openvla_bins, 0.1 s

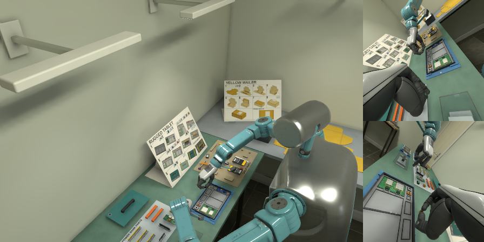R 117 352 1466, -12 87 47, -85 15 -50, 1, tips 18 34 107, 19 55 108, 6 45 63. L 25 445 1282, 2 84 54, -13 54 -83, 0, tips 21 -44 80, 18 -48 125, 6 -43 74. Base. Camera 1145, -2 -84 -55

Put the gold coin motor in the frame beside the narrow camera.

124 136 120 126 112 117 0 128 127 129 128 128 128 128 128 128 128 128 128 128 128 128 0 128 128 128 128 128 128 128 128 128 128 128 128
